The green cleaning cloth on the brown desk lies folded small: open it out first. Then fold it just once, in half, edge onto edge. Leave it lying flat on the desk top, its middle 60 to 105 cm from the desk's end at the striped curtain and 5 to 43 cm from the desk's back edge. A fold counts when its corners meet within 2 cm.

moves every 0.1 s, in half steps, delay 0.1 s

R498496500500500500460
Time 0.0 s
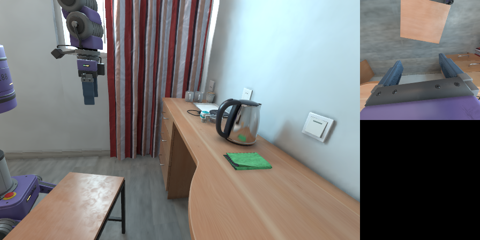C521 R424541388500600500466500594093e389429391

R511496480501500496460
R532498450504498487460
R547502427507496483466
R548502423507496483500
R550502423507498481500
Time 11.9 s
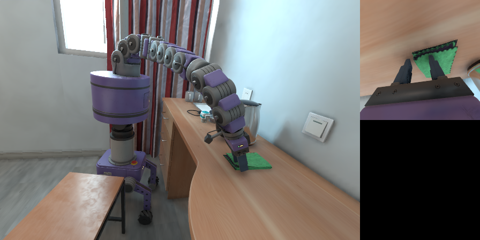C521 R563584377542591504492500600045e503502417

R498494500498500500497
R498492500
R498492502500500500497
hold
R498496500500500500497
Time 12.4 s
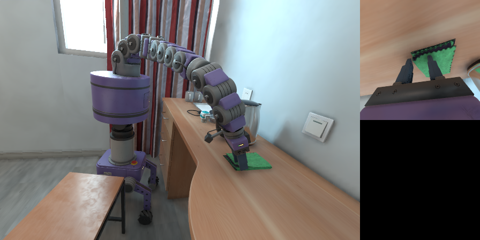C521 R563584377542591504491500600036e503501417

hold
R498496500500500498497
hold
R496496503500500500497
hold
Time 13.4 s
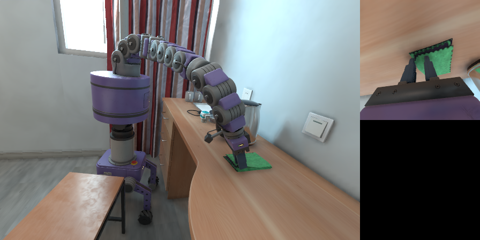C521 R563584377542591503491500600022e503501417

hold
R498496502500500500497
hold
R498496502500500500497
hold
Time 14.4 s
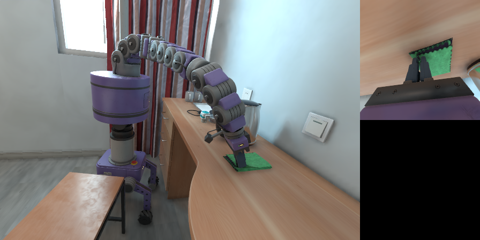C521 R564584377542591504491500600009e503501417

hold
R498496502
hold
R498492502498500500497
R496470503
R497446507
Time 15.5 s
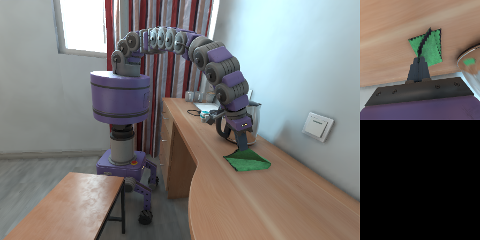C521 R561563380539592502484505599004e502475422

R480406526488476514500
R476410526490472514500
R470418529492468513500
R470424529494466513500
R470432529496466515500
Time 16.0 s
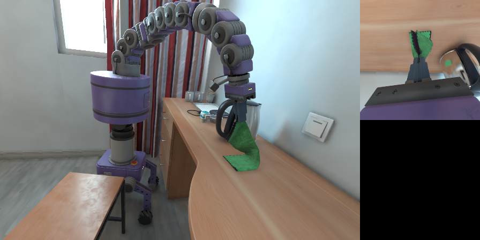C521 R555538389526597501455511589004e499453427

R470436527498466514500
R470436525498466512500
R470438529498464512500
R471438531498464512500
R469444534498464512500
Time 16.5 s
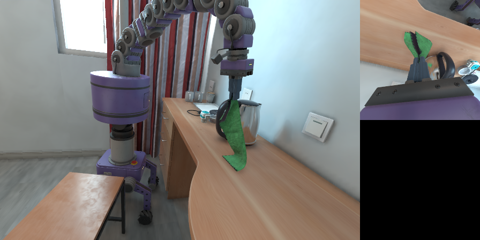C521 R548524396515599505430507572004e497440432

R468450540498464511500
R467462548497464509500
R465470555497464507500
R463476559497464505500
R462484563497464505500
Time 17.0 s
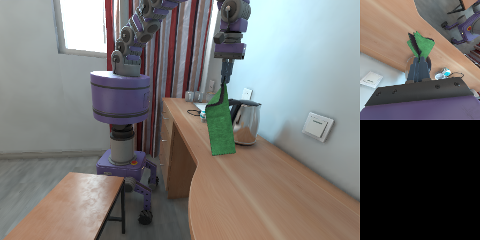C521 R539513408506600505410503544004e492427441

R464484565496464503500
R465486567496464503500
R464486565496464503500
R464486565497464505500e475478547
R464484565497464505500e476478549
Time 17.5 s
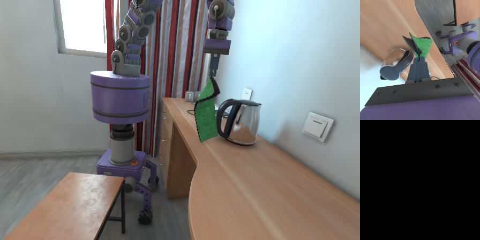C521 R529510427502600501400502508004e484417454

R466486561496466503500e477478546
R480486536498478500500
R492496513
hold
hold
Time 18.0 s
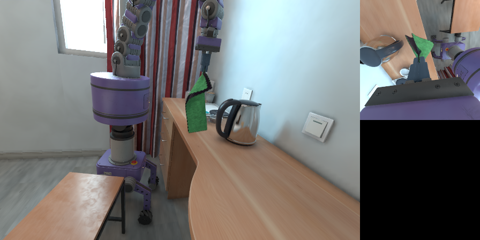C521 R524509435500600500400500492004e480414461

R496496503
hold
hold
hold
hold
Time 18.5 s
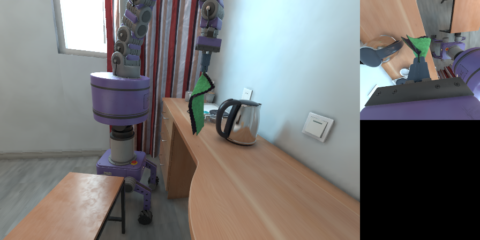C521 R524508435500600500400500492004e480414461

R498496502
hold
hold
hold
hold
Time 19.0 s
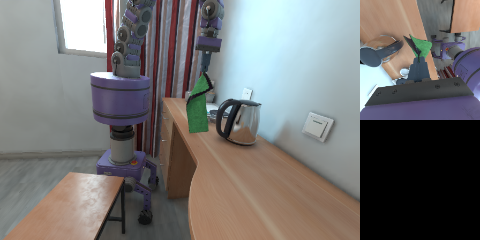C521 R524508435500600500400500492004e480414461

hold
hold
hold
hold
hold
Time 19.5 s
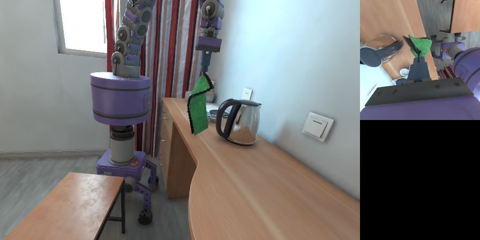C521 R524508435500600500400500492004e480414461

hold
hold
hold
hold
hold
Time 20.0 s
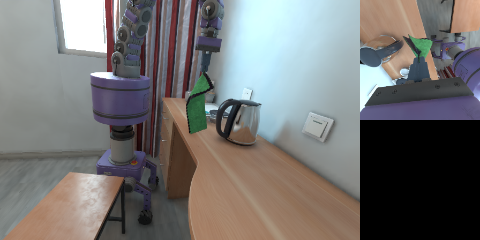C521 R524508435500600500400500492004e480414461

hold
hold
hold
hold
hold
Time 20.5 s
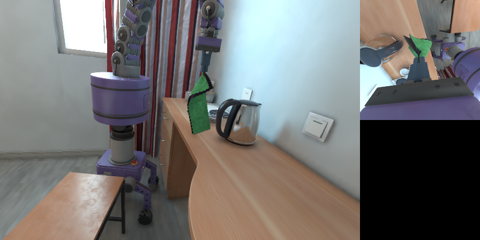C521 R524508435500600500400500492004e480414461

hold
hold
hold
hold
hold
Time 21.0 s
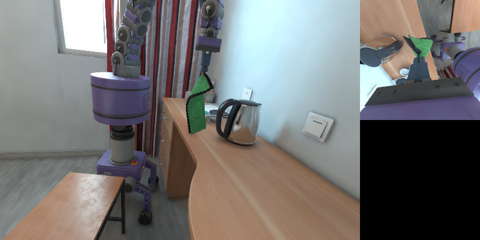C521 R524508435500600500400500492004e480414461

hold
hold
hold
hold
hold
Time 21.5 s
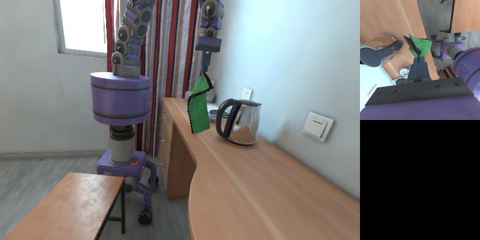C521 R524508435500600500400500492004e480414461

hold
hold
hold
hold
hold
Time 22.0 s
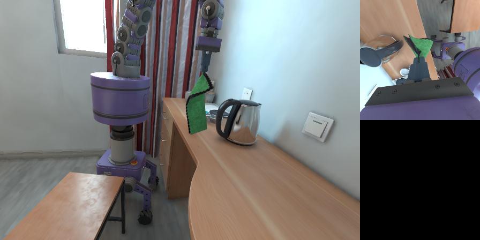C521 R524508435500600500400500492004e480414461

hold
hold
hold
hold
hold
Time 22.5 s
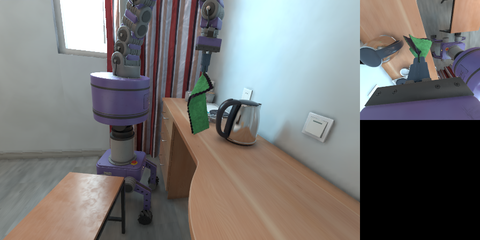C521 R524508435500600500400500492004e480414461

hold
hold
hold
hold
hold
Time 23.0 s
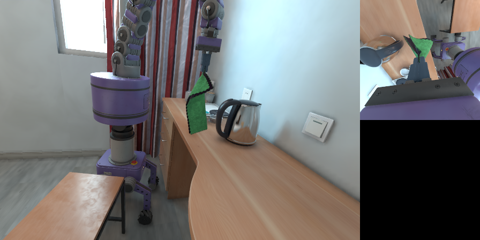C521 R524508435500600500400500492004e480414461

hold
hold
hold
hold
R503522479
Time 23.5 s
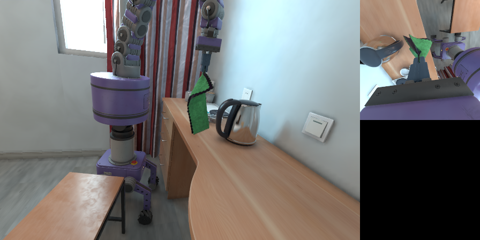C521 R524508435500600500400500492004e480414461

R507548456
R509560448
R508556448
R508554448496498499500
R509554446
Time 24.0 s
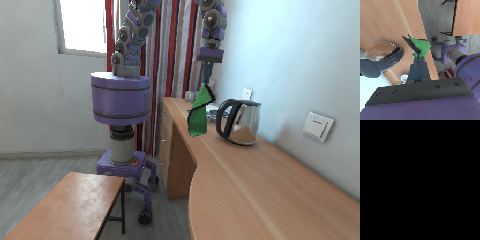C521 R527522423500600501400500492004e487426449

R511552445494498499500
R511552445491498497500
R509556448491498497500
R509554446494496499500
R511552445492496499500
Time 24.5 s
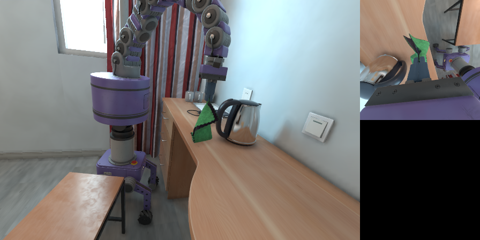C521 R530537408500600496401500490004e493439439

R515552445489498498500
R513550445487498496500
R511550443485496496500
R512546441483496497500
R512548439483496497500
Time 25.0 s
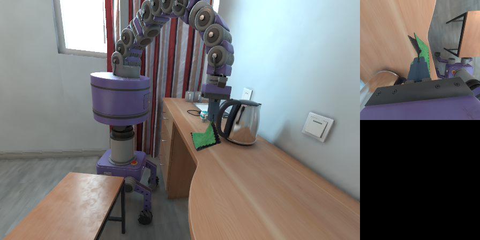C521 R534552392502599486401500487004e498453432

R512548439481496497500
R512546441481496495500
R512548441481496495500
R514546441481496497500
R520542440481498497500
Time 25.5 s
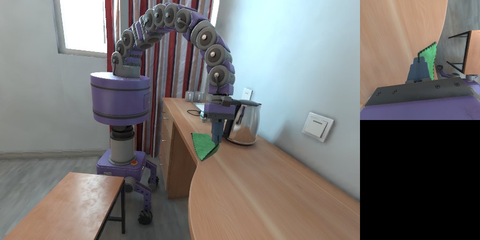C521 R538568373504595470401500484004e503469427

R524542439481498495500
R524540439481498495500
R526538439481500495500
R528538438483500497500
R527534443483498497500
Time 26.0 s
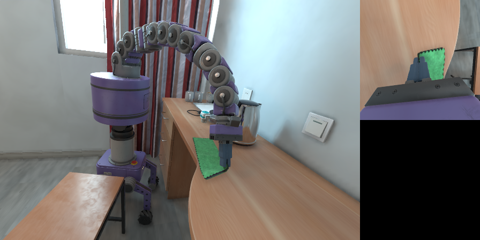C521 R544579358507590457401500484004e508489422

R514520465
R505502491493500497500
R500494502
hold
R498498500500500500540
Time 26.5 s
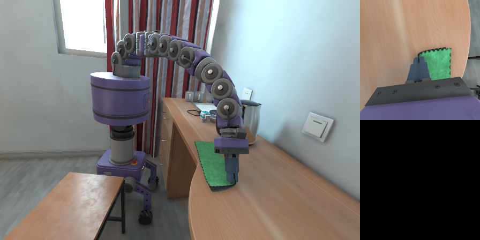C521 R547583352508587451401500483004e509496422

R498496500500500500540
R498496502500500500540
R498496502500500500533
hold
hold
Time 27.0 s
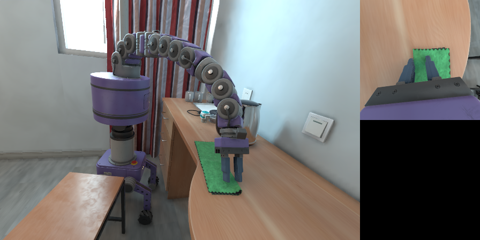C521 R547583352508587451401500483039e509496422

hold
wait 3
R498494502
R496476503
R496454503
R488438504502504500500
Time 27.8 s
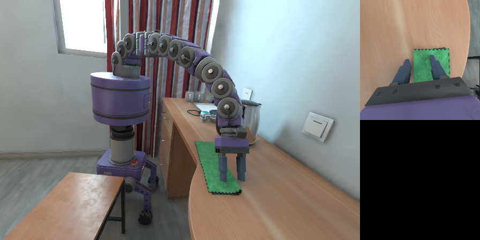C521 R547580352508587451401500483050e508492422

R479430510506508501500
R470428515511512502500
R465428518512514502500
R474448513510510500500
hold
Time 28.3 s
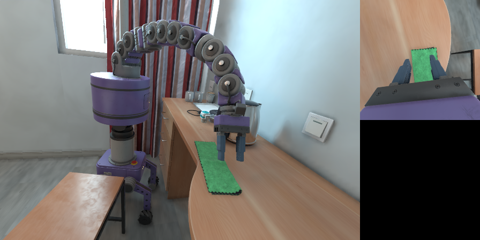C521 R541562355504590457400500492050e504475422

R498496500
hold
hold
hold
R477518484505500495474
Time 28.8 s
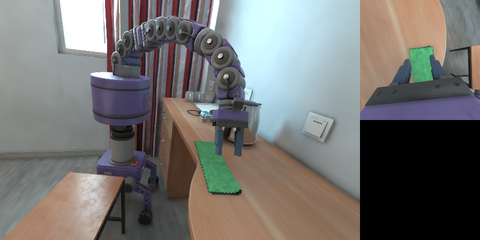C521 R540562355503591458400500493050e504475422

R458542466509498492500
R448554458511498490500
R456556465511498490500
R470554477507498493500
R485548492
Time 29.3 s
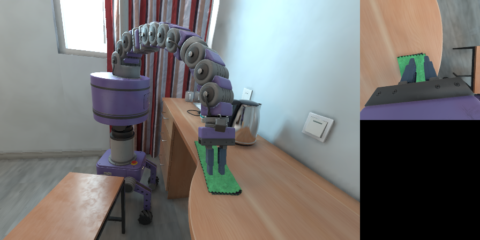C521 R530576346511594466401508492024e494486410

R494530503
hold
R498496502
hold
hold
R498510502
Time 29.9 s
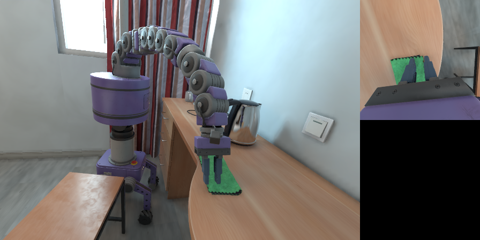C521 R530580346511594466401509491024e494489410

R498524502
R498524502
R500512500
R500502500
hold
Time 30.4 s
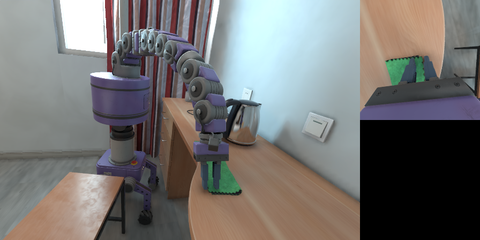C521 R529586346511594466401508491024e495494409

hold
R498498502
hold
R498498500
hold
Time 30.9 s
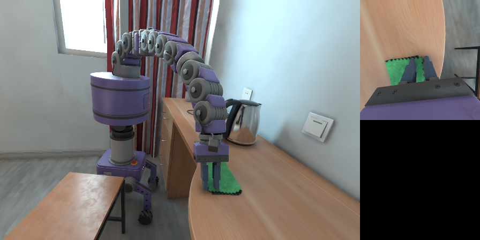C521 R529586346511593466401509491024e495494409

hold
hold
R498498502500500500497
hold
R498498500500500500497
hold
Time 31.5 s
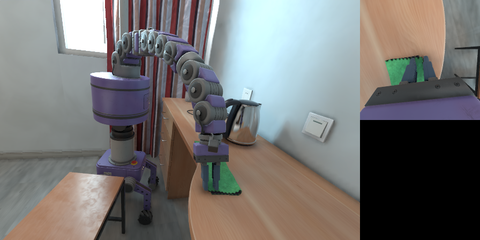C521 R529586346511594467401509491018e494494409

R498496500500500500497
hold
R498498502500500500497
hold
R498498502500500500497
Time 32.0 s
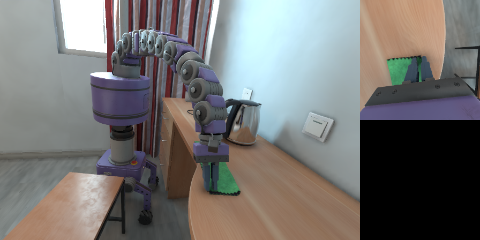C521 R529586346511594467401509491010e494494409

hold
R498498500500500500497
hold
R498498500500500500497
hold
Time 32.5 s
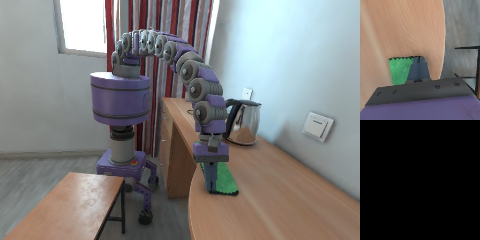C521 R529586346511594467401509491003e494494409

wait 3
R498498502500500500507
hold
hold
R502490502
R508474501
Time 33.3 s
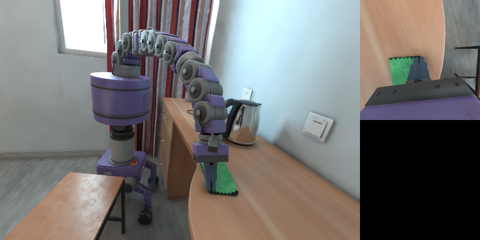C521 R530585346511594467401509492003e494494409

R512462502
R511456502
R507466503
R502482502
hold
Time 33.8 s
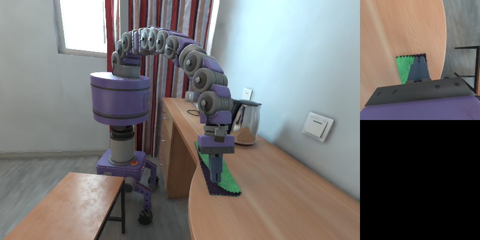C521 R532578346511594467401509491003e495489410

hold
hold
R532480507490496489500
R563466514481490481500
R578468519480490479500
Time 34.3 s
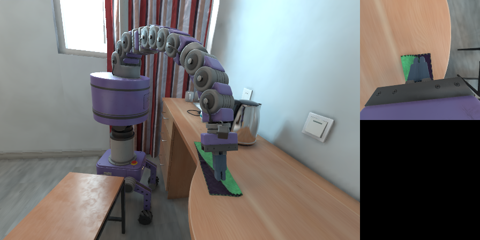C521 R541574348521589460402516486003e497485413

R582480517480490479500
R582494517483490481500
R578510517483492483500
R567520513485492482500
R555530513487494486500
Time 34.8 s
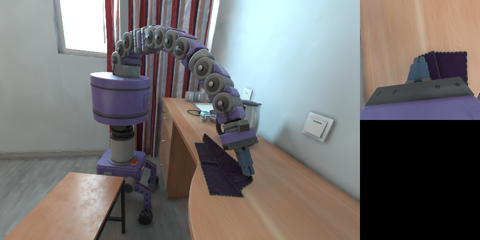C521 R563576351538577449408529475003e504491419

R540534510490496489500
R530532509492496491500
R515516504
hold
hold
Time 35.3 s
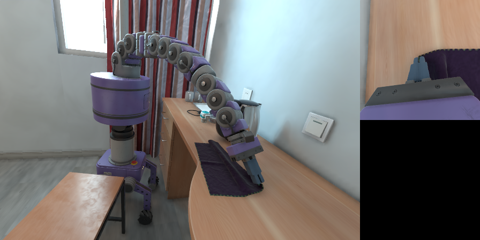C521 R568581352543573447410532472003e507500422

R496498503
hold
hold
R508496499495500497500
R518498497490500491500
R521498494488498490500
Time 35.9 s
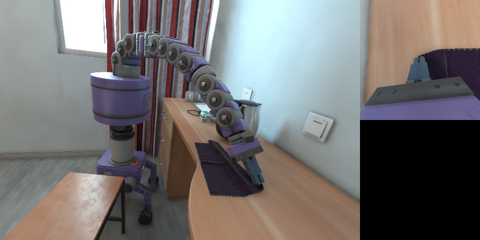C521 R570582352544572446410533471003e508503423

R519494495490498489500
hold
R500498502498500498500
hold
hold
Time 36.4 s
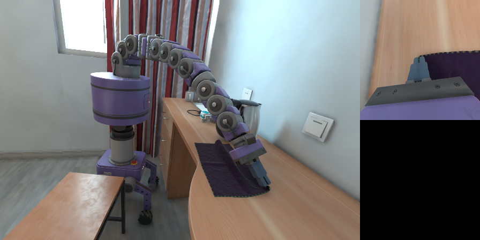C521 R573582350548566442412536469003e509506424

R498496502500500500540
R498496502500500500540
R498496502500500500539
hold
hold
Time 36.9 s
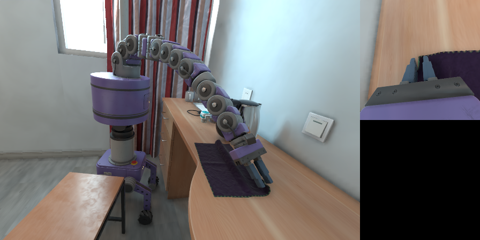C521 R573582351548566442412536469033e509506424

hold
hold
hold
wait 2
R498490502
R495464505500500502500
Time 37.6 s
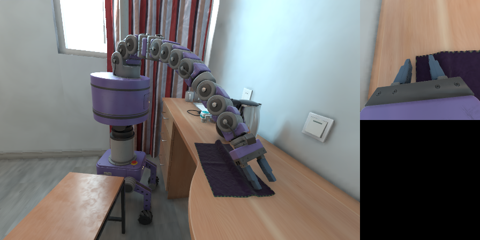C521 R573581351548566443412536469045e509505424

R488438512505500505500
R474438525513500514500
R458458539522498525500
R451470547527498528500
R449474547527498528500
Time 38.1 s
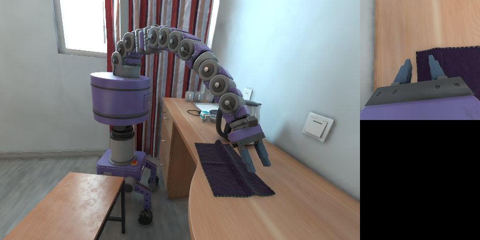C521 R564570360535582455407525473045e506485423

R451474547527498528500
R451478549529498530500
R451478549529498530500
R452476553529498528500
R445476562529496528500
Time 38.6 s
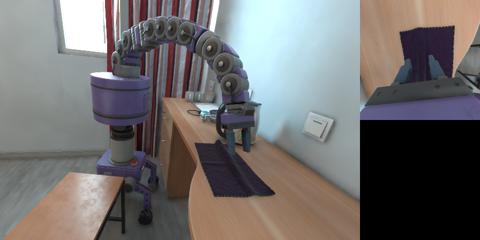C521 R552565371515596476404509475045e505474423

R443476570529492526500
R443478583528488520500
R442484591527486514500
R439486595526486512500
R446484588522486511500
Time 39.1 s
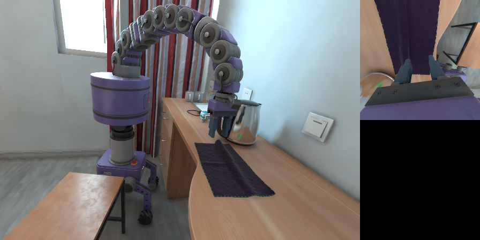C521 R537561393500600500406500466045e501462426

R467490556515490506500
R488494522
hold
hold
hold
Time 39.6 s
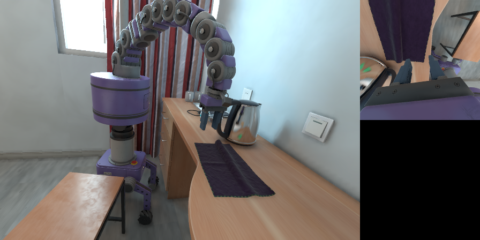C521 R532560400498600507408500462045e500459428

hold
R533510503495508497463
R567524503488516492500
R582532505486520490500
R578532505488522490500
R580532505488520490500
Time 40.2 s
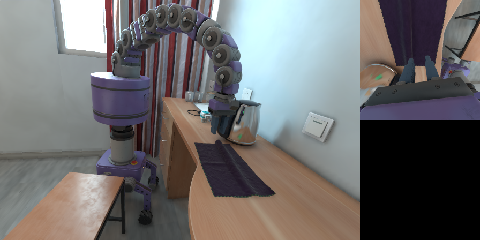C521 R546566401503600500404503473020e509468431

R582530505488520488500
R578530505488520488500
R574532504488520490500
R549542504491514493500
R523548502495506495500
